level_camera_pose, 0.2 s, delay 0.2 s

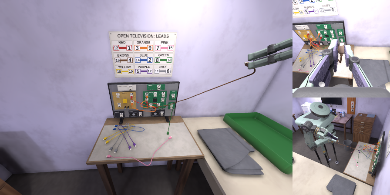R 329 33 302, -24 46 85, 97 14 19, 13. Base. Head -3 27. Camera 566, 0 45 89, 100 0 0
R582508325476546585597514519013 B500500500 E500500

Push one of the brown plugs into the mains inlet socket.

R584507324476547585597514519000
